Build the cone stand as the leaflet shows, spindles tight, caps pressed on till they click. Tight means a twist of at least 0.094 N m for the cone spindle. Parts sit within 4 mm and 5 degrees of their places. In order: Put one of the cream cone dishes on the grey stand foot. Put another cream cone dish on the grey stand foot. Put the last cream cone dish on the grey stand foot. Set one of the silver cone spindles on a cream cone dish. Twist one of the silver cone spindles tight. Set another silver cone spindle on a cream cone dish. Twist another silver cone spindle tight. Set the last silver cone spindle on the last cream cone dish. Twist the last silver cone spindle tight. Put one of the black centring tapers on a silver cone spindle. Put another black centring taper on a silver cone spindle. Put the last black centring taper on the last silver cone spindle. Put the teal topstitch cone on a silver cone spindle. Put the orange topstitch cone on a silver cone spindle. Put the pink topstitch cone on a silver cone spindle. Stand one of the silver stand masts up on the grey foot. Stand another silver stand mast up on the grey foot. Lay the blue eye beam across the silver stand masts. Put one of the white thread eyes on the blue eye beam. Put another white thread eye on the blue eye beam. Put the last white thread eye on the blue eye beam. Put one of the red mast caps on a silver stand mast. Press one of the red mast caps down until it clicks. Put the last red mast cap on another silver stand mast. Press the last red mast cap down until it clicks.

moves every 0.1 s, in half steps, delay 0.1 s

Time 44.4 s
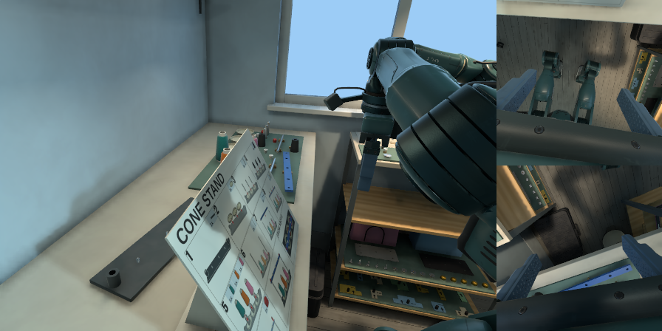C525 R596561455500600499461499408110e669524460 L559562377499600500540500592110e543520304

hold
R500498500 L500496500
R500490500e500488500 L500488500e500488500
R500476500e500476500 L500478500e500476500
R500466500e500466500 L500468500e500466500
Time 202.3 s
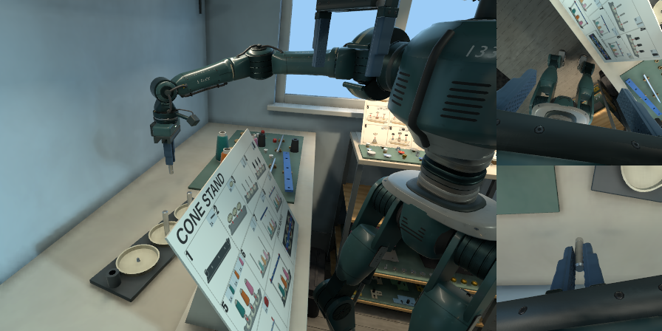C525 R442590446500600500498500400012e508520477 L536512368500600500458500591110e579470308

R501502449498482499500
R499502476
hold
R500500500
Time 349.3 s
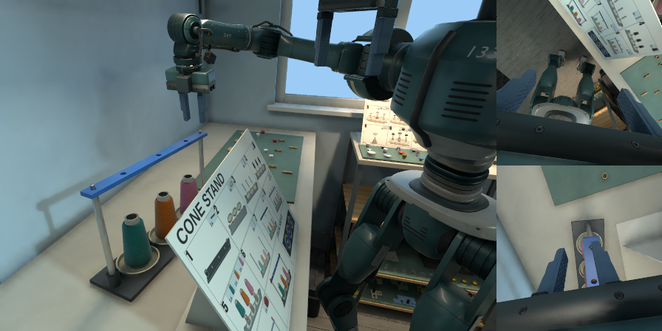C525 R467553437504599512596500472033e514506483 L537512370500600500460500592110e579470309

R533526605506488499500
R535526603506490499500
R535526603508490498500
R533526605508490498500
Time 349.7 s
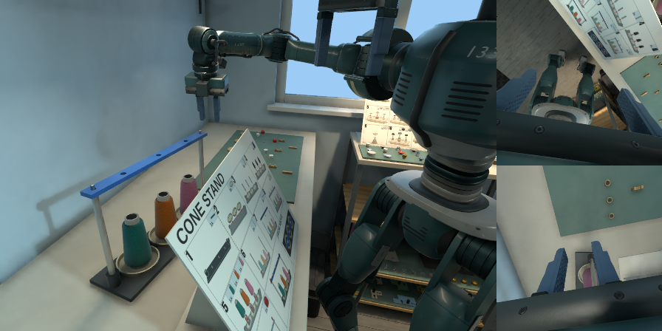C525 R473558456503599516598500479033e524509500 L537512370500600500460500592110e579470309

R533528605508490498500
R533528605506490499500
R533526605506490499500
R533524603508490498500
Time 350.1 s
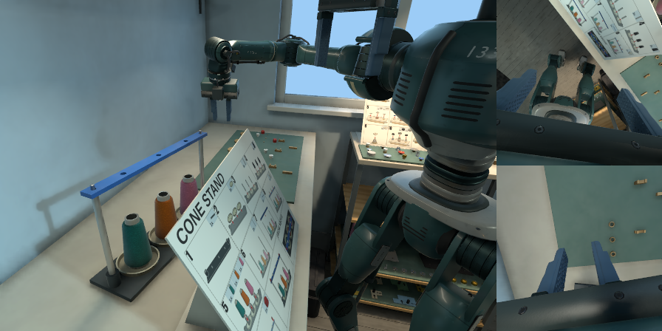C525 R481565482503598521599500488033e538514513 L537512370500600500460500592110e579470309

R533524603508488498500
R533526603506488499500
R533526605506490500500
R535526605508490500500e568516524
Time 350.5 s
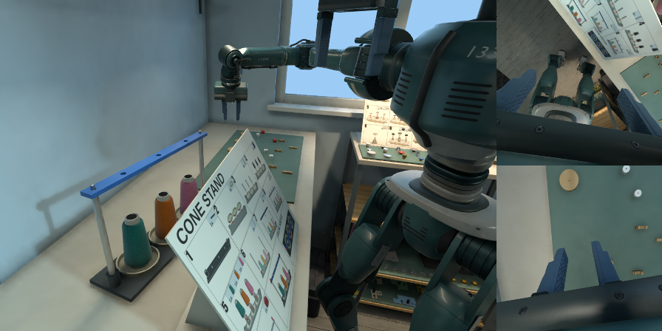C525 R488571504501597526600500496033e553517522 L537512370500600500460500592110e579470309

R535526605508490500500e565516519
R533524603506490500500e562516515
R533524603506490500500e559512512
R533528605508490498500
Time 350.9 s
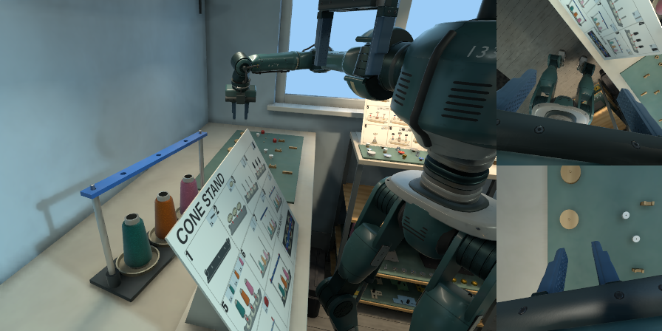C525 R494576523499595530600500503033e567520526 L537511370499600500460500592110e579470309

R533526603506488500500
R535526603506488500500
R535524605506490500500
R533526605506490500500e529506501
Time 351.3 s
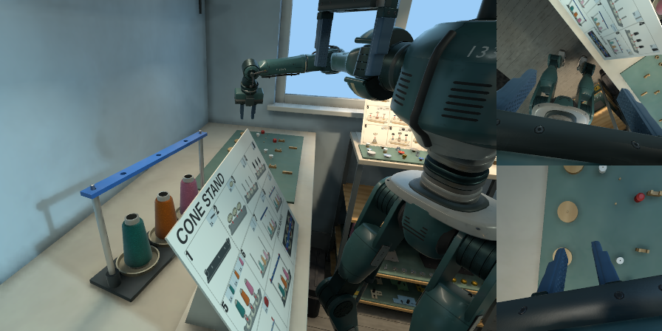C525 R501582545496594534599500511033e578521528 L537512370500600500460500592110e579470309

R533526603506490500500e525512500
R532526601506488500500
R535530603506488500500
R531536597507490502500
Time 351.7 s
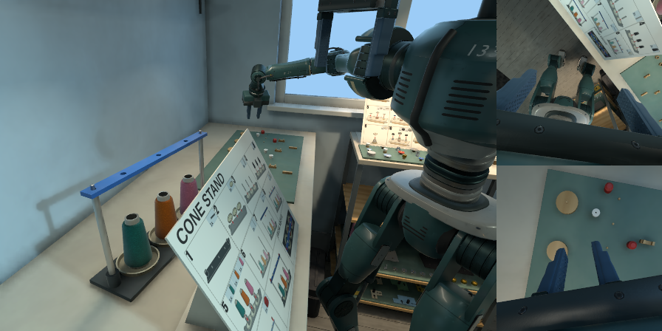C525 R509588571493592538598500520033e583522528 L537512370500600500460500592110e579470309

R524554578507492502500e493516498
R514566556504494501500e481522497
R506562530e475520498
R501548512
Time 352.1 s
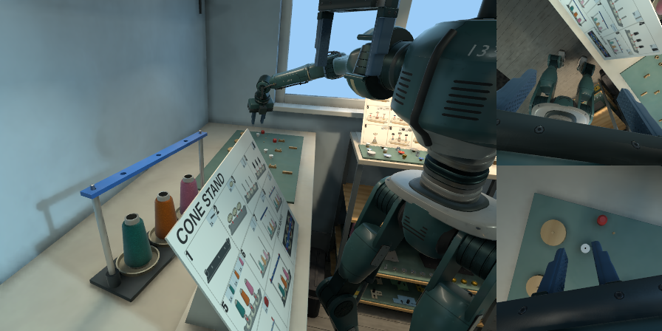C525 R514599585490591540597500525033e581525528 L537512370499600500460500592110e579470309

R499524502
hold
R500500498
hold
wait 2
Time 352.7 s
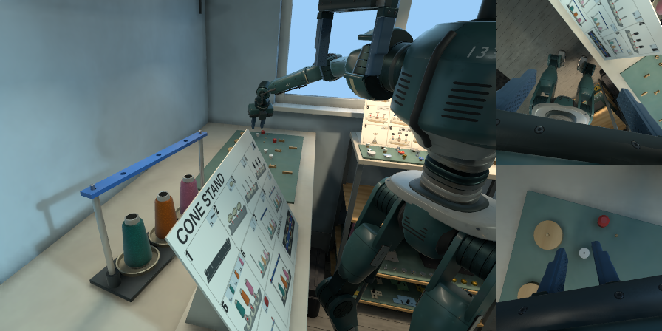C525 R514605587490591541597500525033e578527527 L537512370500600500460500592110e579470309

R503518497500498500500
R507536494
R507540496
R503532497
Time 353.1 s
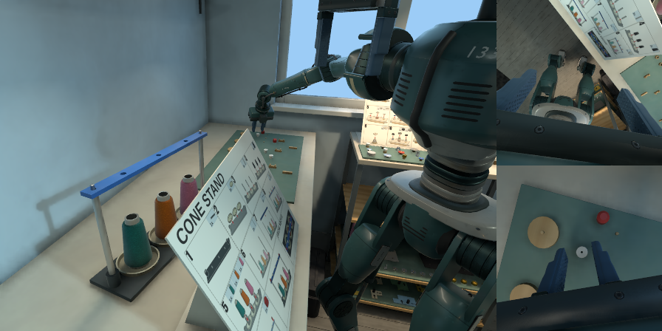C525 R515610586489591541597500526033e578527527 L537512370500600500460500592110e579470309

R500518498
hold
R500500500
R500500500500500500475
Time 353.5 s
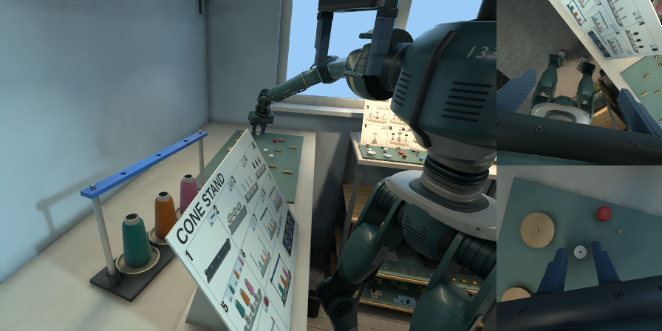C525 R515613586489591541597500526033e576528527 L537512370500600500460500592110e579470309

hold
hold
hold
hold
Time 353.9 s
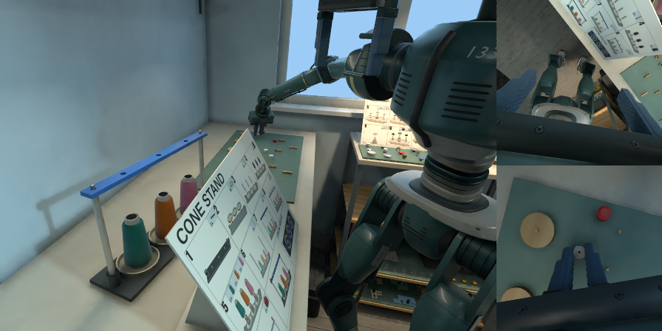C525 R515614586489591541597500525016e576528527 L537512370500600500460500592110e579470309

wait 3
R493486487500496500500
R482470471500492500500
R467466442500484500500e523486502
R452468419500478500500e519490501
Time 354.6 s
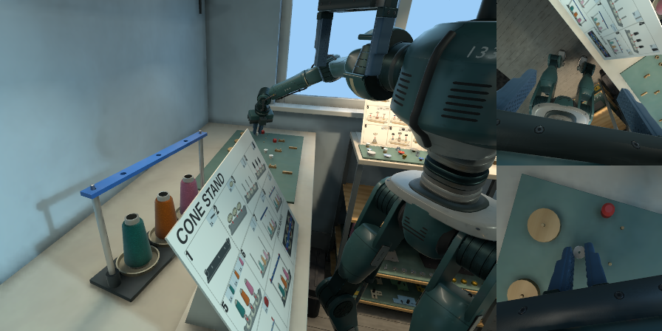C525 R513610583488591541596500528016e578527527 L537512370500600500460500592110e579470309

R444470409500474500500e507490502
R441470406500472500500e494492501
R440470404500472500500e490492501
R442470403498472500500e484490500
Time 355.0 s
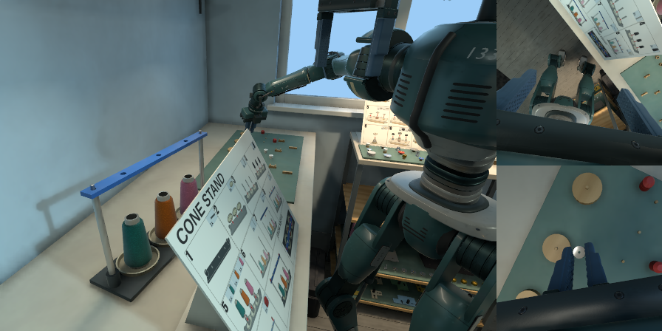C525 R502603565481590538589500546016e580525528 L537512370500600500460500592110e579470309

R442472403498472499500e479492499
R442470403500472498500e475492498
R444470403500472500500e470494497
R447468400500472500500e466492496
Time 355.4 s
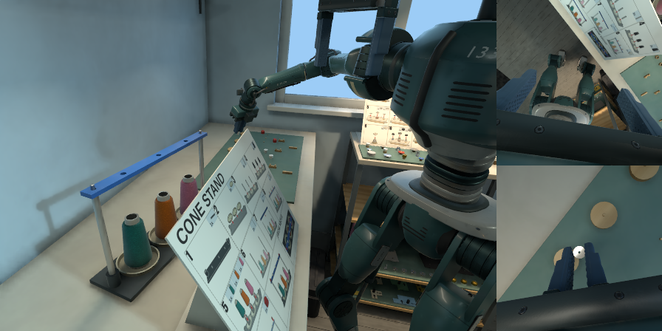C525 R490597544474591533578500563016e576523528 L537512370500600500460500592110e579470309

R449468399498472500500e464492495
R451470397498472500500e457492493
R453468398500472500500e456494491
R457470397500472500500
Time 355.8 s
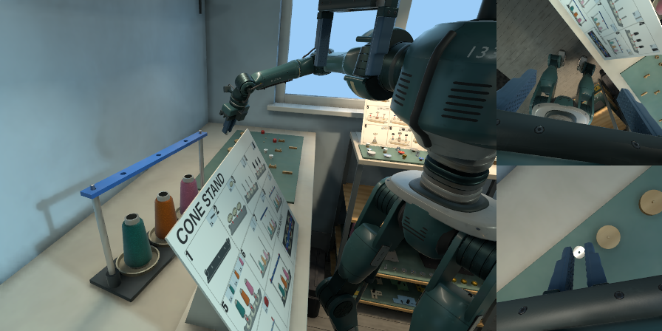C525 R479590522467591526563500578016e567521526 L537512370500600500460500592110e579470309

R455468398500470500500
R455468396500470498500
R457468396498472499500
R459470395498472500500
